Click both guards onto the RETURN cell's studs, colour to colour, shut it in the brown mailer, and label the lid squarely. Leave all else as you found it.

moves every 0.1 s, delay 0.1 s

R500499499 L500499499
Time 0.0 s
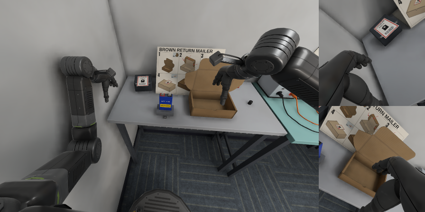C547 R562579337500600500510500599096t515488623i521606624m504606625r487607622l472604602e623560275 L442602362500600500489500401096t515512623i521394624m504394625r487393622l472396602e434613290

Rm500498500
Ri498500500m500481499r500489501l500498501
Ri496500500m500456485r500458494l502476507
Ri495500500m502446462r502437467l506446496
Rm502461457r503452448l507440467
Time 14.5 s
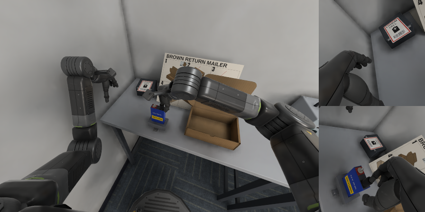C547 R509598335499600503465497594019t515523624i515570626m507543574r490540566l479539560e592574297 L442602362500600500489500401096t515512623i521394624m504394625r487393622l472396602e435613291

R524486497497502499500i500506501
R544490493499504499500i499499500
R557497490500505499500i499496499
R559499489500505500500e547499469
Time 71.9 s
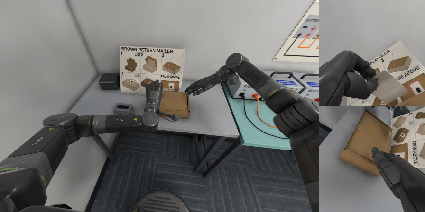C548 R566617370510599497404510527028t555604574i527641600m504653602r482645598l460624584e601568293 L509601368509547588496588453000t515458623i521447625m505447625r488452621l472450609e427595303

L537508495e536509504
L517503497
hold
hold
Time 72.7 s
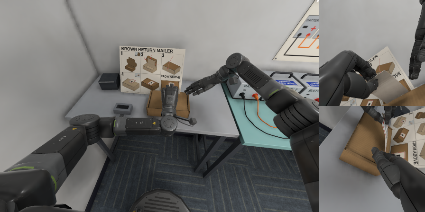C548 R566617370510599497404510527028t555604574i527641600m504653602r482645598l460624584e601568292 L521604367509547588496588453000t515459623i521447625m505447625r488452621l472450609e437597304

Ri500500499
hold
Ri500500499
Ri500504495
L499500499
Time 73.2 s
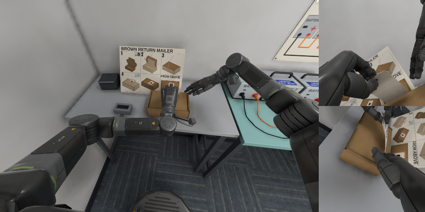C548 R566617370510599497404510527027t555604574i526639603m504653602r482645598l460624584e601568292 L521604367509547588496588453000t515459623i521447625m505447625r488452621l472450609e436597303

L499506499
L499512499
L499514497
L499513494
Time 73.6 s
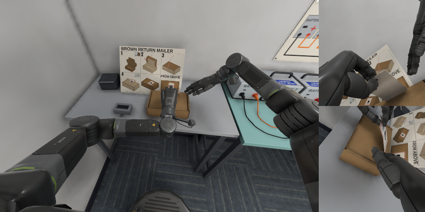C548 R566617370510599497404510527028t555604574i526640601m504653602r482645598l460624584e601568292 L521608366509547588496588453000t515459623i521447625m505447625r488452621l472450609e436599302

L498512491
L498512491
L498512492
L498513493m500505497e501504497
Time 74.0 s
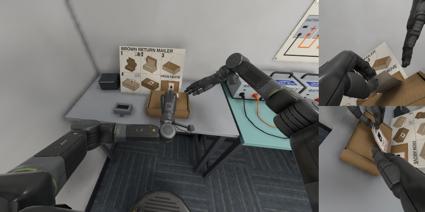C548 R566617370510599497404510527028t555604574i526640601m504653602r482645598l460624584e601568293 L520614363509547588496588453000t515459623i521447625m505447625r488452621l472450609e436602300

L499514493e501504497
L499513495e501504497
L499508497
hold
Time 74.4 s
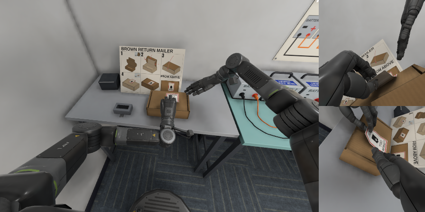C548 R566617370510599497404510527028t555604574i526640601m504653602r482645598l460624584e601568293 L520619362509547588496588453000t515459623i521447625m505448625r488452621l472450609e437604299

hold
R487502500 L499497499
R476505501 L499496499
R469507502
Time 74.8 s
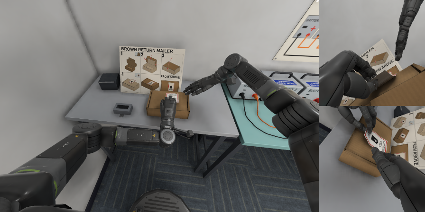C548 R561618370510600497404510527028t555604574i526640601m504653602r482645598l460624584e598569294 L520619361509547588495588453000t515459623i521447625m504448625r488452621l472450609e436604299

R470507502
R470507502 L499498499
R473508502
R483511501
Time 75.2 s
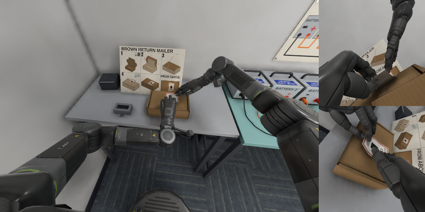C548 R550622371510599497404510527028t555604574i526640601m504653602r482645598l460624584e592571296 L520619361509547588496588453000t515459623i521447625m504448625r488452621l472450609e437604299

R493515499
R499518498
R500517499 Lt501495499i499505499m500503499
R501513499i501502497 Lt500498500i500501500m500501500
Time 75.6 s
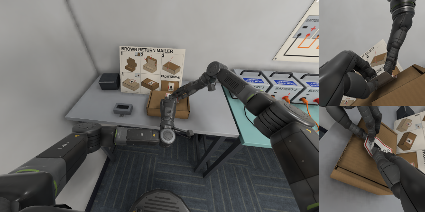C547 R548627372508600498404508527030t555604574i526642599m505656599r482645598l460624584e591574296 L520619362509547588496588453000t515459623i521448625m504448625r488452621l472450609e436604300

R500510498i501502497 Lt500500499i500499500m500499500r500499500
Rm499496505r501500500 Lt500500499i500498499r500498500l500498500
Ri500501498 Lt500501500i500497500m500498500r500497500l500497500
Ri500501498m498495507 Lt500502500i500497500m500497500r500497500l500496500
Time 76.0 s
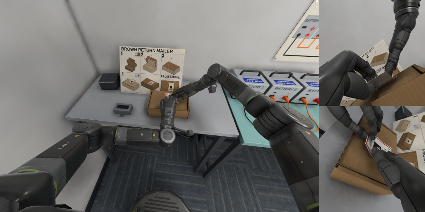C547 R548628372505600499404506527031t555604574i527643597m506657597r482646597l460624584e591575296 L520619362509547588495588453000t515461623i521446624m504446625r488450621l472448609e436604300

Ri500501497m498494507 Lt501503500i500496501m500496500r500496500l500496500
Ri500500497m498494507r500499501 Lt501503499i500497500
Rm498494507
Rm498492509
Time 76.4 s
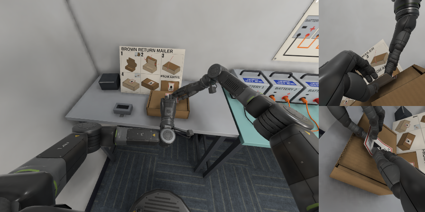C547 R548628372505600499404505527032t555604574i527644595m505657597r482646597l460624584e591575296 L520619362509547588496588453007t515465623i521442625m504443625r488447621l472445609e437604300

Ri500503495m497491510
Ri500501500r501498501 L499500498t501500500
Ri500501501m497491510 L499500496
Ri500500502m497490511 L499499494
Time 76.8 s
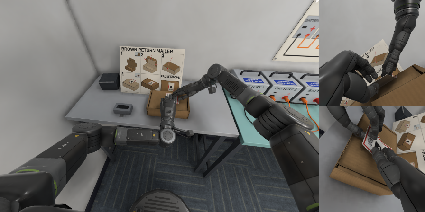C547 R547628372505600500404505527032t555604574i527645593m505656598r482645597l460624584e591575296 L520619361509547588496588453008t515466623i521442625m504443625r488446621l472445609e436604299

Ri500498503r501500500 L498498492t501498500
Ri500498503m497490511r500501499 L498497485
Rm497489512 L498496480
Rr499499502 L499496483t500497499
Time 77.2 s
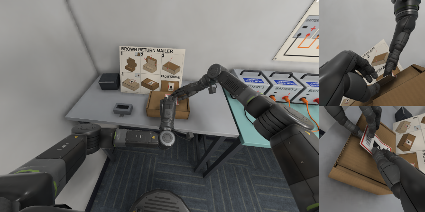C548 R547628372505600499404505526031t555604574i527644596m509656598r483645596l460624584e592576296 L519618357509547588496588453009t516466624i521442625m504443625r488446621l472444609e435605298

Rm493488513r500499502 Lt500496499
Rm493487514 L500498494
Rm492487514
Rm491486515 Lt500497499
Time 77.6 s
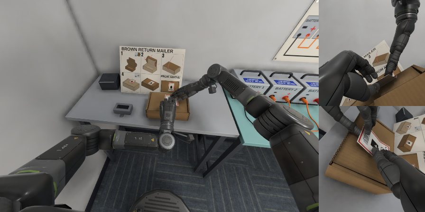C547 R547628372505600500403505526031t555604574i527644597m510656598r483645597l460624584e591576296 L519618356509547588496588453006t516464623i521442625m504443625r488446621l472444609e435606298

R502508500r499499501 L500499497t499500500i500499500m500497500r500496501l500496500
R503509500m490484516 L499500497t499503500i500498500r500493501l500493500
R503510500m490484516 L499500496t499504501i500498501l500493500
Rm489483517 L499500496t500503501r500496500
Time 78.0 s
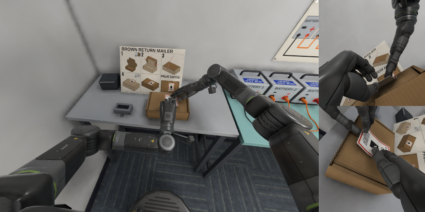C547 R547628372505600500403504526031t555604574i527644597m508656599r482645597l460624584e591576297 L519618354509547588496588453010t515465623i521440625m504440625r488440621l472438609e435606298

Rm489482517r501500501 L500500495
Rm488482517 L499500496
Rm488481517 L499499498
Rm488481517r500501499 Le500497502
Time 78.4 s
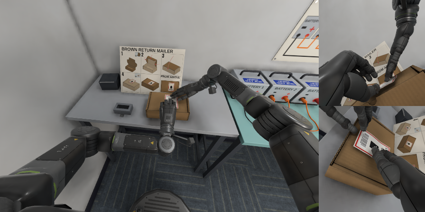C547 R547628372504600500403504525031t555604574i527644597m506655600r482645598l460624584e591576297 L519618352509547588496588453012t515467624i521440626m504440625r488439621l472437609e435607298

Rm488480517r500501498 L500500501
Rm488480517
Rm488480517r500501498
Rm489480517r500501499
Rm489480518 L501501502
